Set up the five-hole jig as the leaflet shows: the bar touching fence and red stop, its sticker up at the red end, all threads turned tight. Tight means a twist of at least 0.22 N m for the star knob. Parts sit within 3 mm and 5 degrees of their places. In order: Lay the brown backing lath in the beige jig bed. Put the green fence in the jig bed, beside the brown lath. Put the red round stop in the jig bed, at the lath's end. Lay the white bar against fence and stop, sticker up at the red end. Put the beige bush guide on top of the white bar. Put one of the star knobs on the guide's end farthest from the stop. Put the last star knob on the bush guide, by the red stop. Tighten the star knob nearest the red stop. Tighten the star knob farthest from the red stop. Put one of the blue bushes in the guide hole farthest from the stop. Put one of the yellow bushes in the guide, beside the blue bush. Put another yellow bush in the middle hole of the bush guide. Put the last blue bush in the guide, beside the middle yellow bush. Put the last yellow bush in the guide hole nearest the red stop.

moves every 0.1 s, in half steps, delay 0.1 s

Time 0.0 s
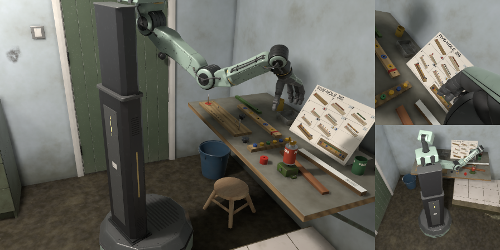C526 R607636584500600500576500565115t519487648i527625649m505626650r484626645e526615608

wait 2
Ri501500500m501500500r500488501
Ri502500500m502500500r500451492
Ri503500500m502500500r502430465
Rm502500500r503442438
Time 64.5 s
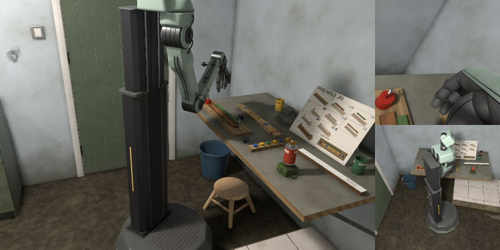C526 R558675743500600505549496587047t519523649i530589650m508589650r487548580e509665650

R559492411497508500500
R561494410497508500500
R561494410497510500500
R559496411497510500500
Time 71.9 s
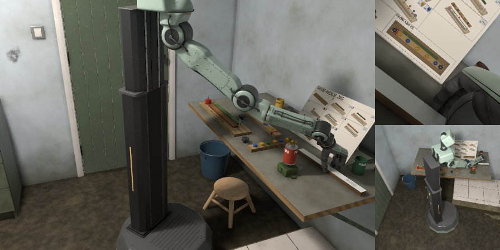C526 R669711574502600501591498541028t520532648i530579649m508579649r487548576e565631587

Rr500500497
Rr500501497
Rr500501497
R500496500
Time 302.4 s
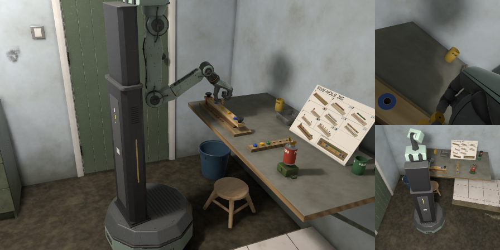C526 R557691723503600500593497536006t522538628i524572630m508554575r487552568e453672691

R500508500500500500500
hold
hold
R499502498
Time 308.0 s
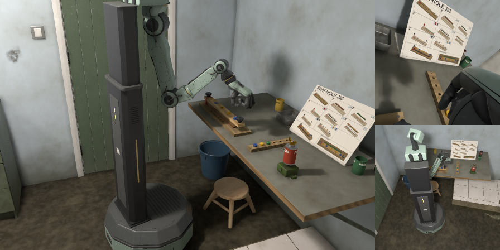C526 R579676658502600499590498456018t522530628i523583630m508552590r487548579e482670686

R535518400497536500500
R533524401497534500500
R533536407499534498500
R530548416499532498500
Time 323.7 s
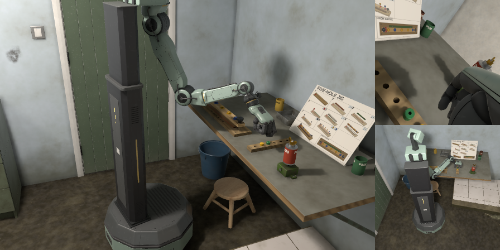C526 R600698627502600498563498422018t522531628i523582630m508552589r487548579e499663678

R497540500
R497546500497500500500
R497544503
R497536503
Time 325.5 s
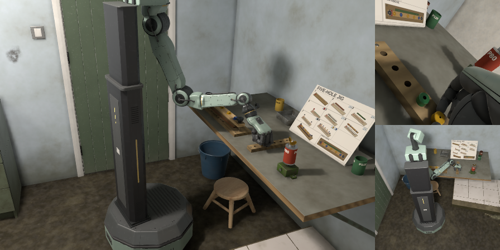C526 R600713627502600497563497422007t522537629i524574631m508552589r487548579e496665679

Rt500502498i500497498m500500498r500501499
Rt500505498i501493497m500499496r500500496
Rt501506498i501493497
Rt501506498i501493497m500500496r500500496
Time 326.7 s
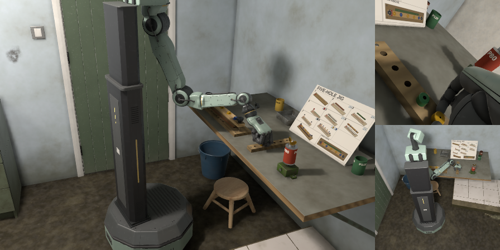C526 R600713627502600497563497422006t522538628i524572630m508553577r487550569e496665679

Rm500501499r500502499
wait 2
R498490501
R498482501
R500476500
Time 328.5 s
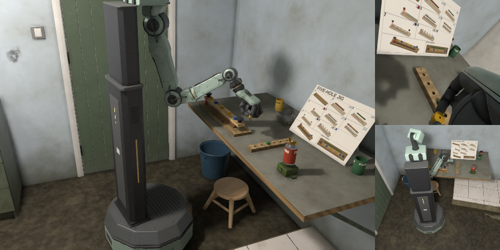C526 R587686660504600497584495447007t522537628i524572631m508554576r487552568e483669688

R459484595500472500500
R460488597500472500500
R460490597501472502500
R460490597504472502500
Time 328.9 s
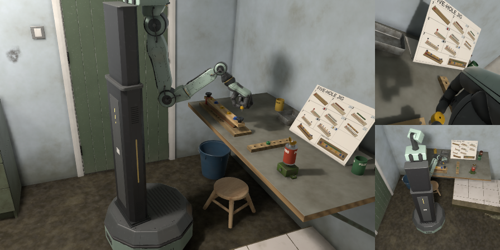C526 R578682681505600497594495465007t522537628i524572631m508554576r487552568e474671692

R457492596503470500500
R457492596501470502500
R457494596501472502500
R458496598501472502500
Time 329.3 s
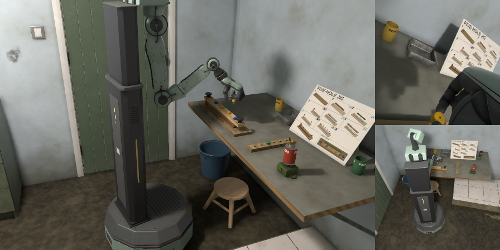C526 R568680705505600498599495489007t522537628i524572631m508554576r487552568e464672693

R457498596501472502500
R457498596503472503500
R457500596503474503500
R457502596503474500500
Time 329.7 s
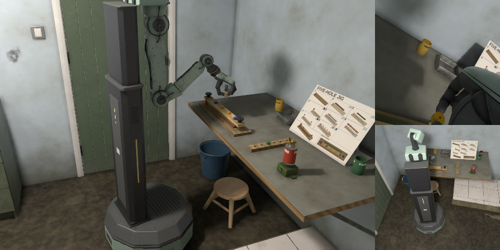C526 R560679723504600499600496507007t522537628i524572631m508554576r487552568e462672693

R454506596503474500500
R454510596503476503500
R456514592503478503500
R458522588501478502500
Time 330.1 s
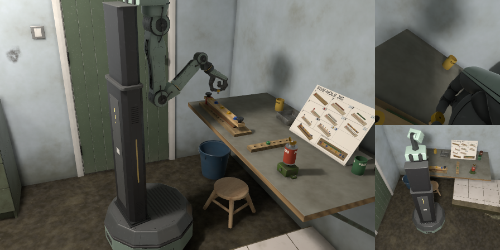C526 R550681744504600500597496525007t522537628i524572631m508554576r487552568e460672693

R460532581501480502500
R469544561501488502500
R482552538
R489548519
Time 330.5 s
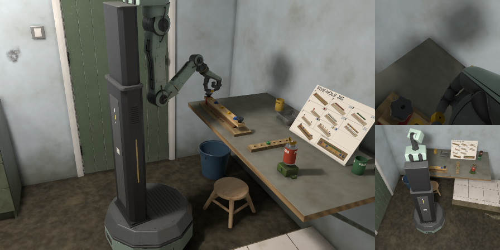C526 R543690760504600500593497536007t522537628i524572631m508554576r487552568e459672692

R497538505
R500520500
R500506500
hold
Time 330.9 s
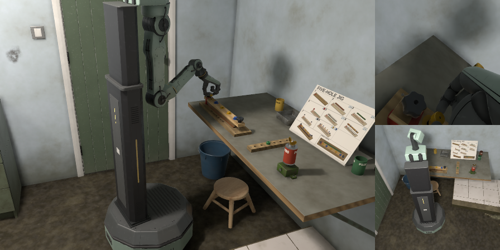C526 R542695761503600500593497536007t522537628i524572631m508554576r487552568e457672691

hold
R500502500502500499500
R502504499
R502506499
R501506502
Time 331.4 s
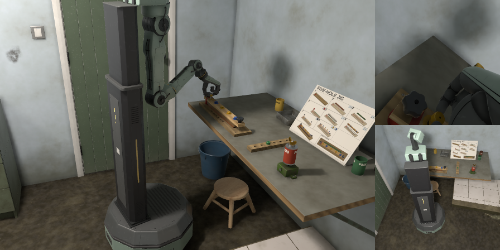C526 R542696761504600501593496536007t522537628i524572631m508554576r487552568e456672690

R501506502
R500504500
R499504498
R500504500
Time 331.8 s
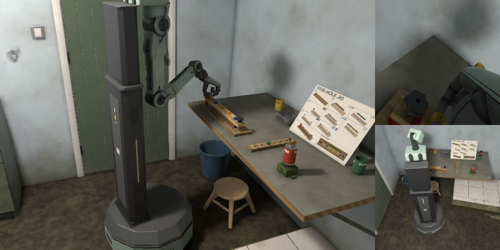C526 R542697761504600501593496536007t522537628i524572631m508554576r487552568e456672690

hold
hold
hold
hold
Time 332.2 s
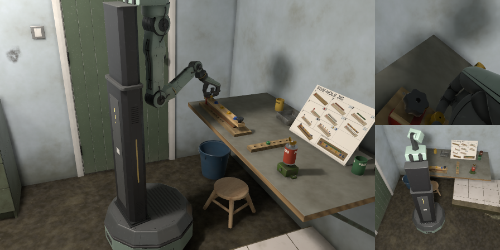C526 R543698761504600501593496536006t522537628i524572631m508554576r487552568e456672690

R499504498
R500510500
R500512500500500497500
R499510498
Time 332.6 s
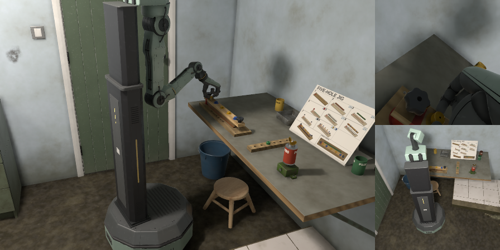C526 R543699761505600501593495536006t522537628i524572631m508554576r487552568e455672689

R499506498
hold
hold
R498500501t501506498i501493496
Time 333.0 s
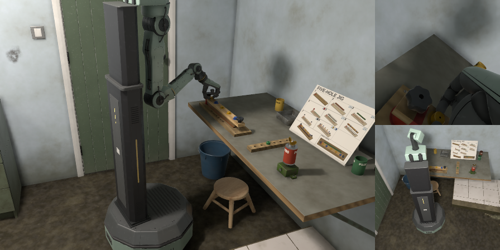C526 R543700761505600501593495536006t522537628i524572631m508554576r487552568e455672688

Rt501504499i501495497
Rt500501500i500498499
Rt500499500i500500501
Ri500501500
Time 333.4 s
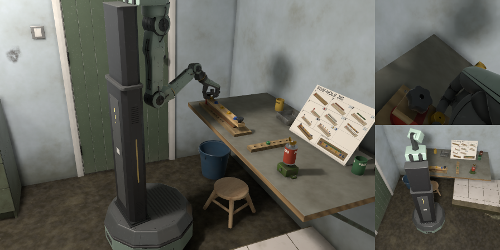C526 R542700761505600501593495536008t522537629i524573631m508554576r487552568e455672688

hold
Rt500499499i500501499
Rt500497500i500503500
Rt500492500i499509500m500499504r500498503
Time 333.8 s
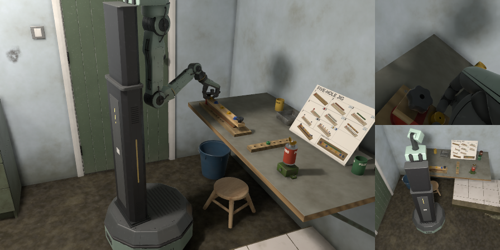C526 R542700761505600501593495536010t522535628i524575631m508554576r487552568e455672688

Rt500494501m500500507r500497507
Rt500498500i499505499m500500507r500497508
Rt500501500i500501500m500500507r500499507
Rm500499506r500500505
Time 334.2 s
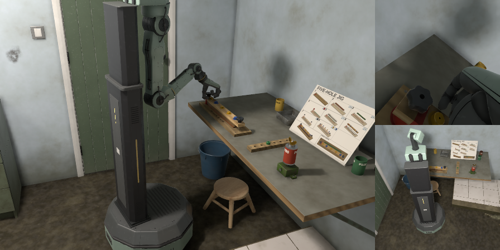C526 R542700761505600501593495536019t522530629i523583630m508553583r487549575e455672688

Rm499499505
Rr500500502
hold
Rm500500501
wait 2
R500486500
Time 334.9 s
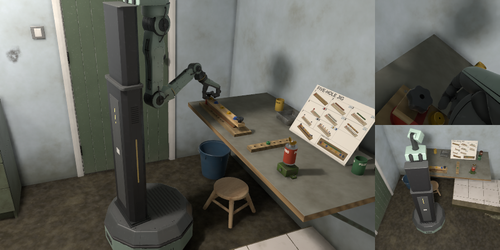C526 R542700761505600501593495536018t522530628i523583631m508552590r487549579e455672688

R500468500t500498500i499502500
R499452498t500494500i499505499
R496440498499498498500t499491502i498508501
R484432493497496493500t496490508i498509507
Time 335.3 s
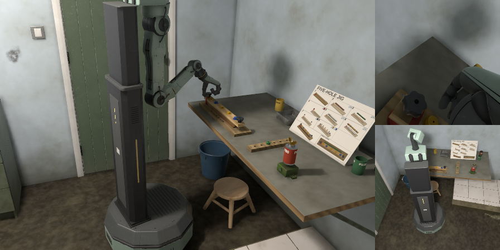C526 R542694761505600501593494536021t522528628i522585630m508552590r487549579e456672690

R473430486497494490500t496490513i498509512
R470430478t498490515i498510516
R471432474500502503500t501491512i499510512
R480440478502504509500t503493506i500507506
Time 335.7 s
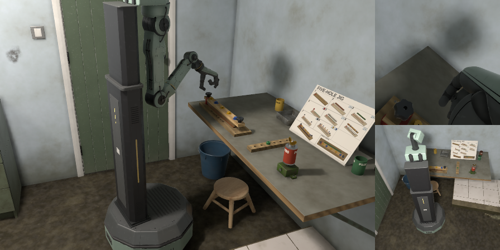C526 R537676757511599500592490538044t518513644i519601647m508552590r487549579e457672691

R486454483500504510500
R489472486t500499500
R490488490501502504500t499498500
hold
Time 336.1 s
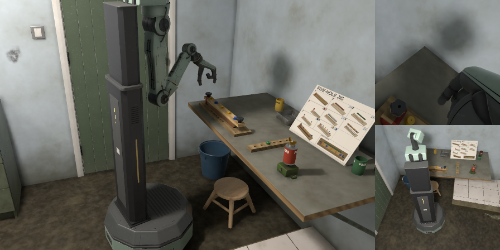C526 R533668754506600501593494536051t521508648i520605650m508552590r487549579e460672694

R499498498
R500500500498500501500
hold
hold
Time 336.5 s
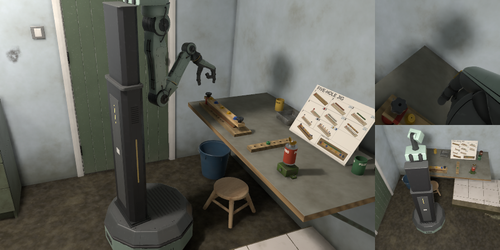C526 R533668753505600501593495536053t520507648i520605650m508552590r487549579e461672694

hold
hold
hold
hold
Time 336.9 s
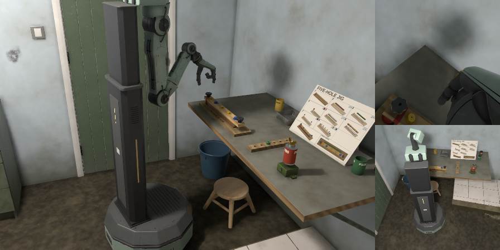C526 R532668753505600501593495536053t520507648i520605650m508552590r487549579e461672694

hold
hold
hold
hold
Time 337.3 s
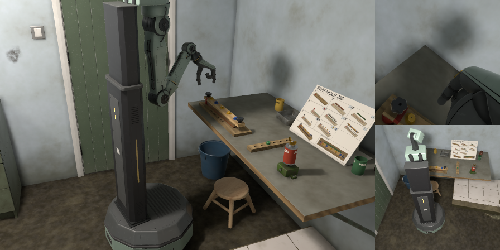C526 R533668753505600501593495536053t520507648i520605650m508552590r487549579e461672694

hold
hold
hold
hold
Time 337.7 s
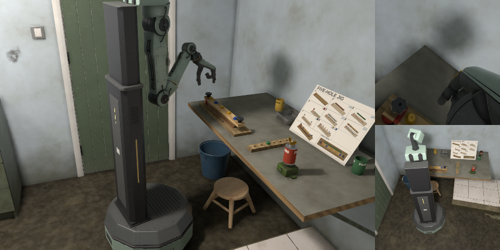C526 R533668753505600501593495536053t520507648i520605650m508552590r487549579e461672694

done
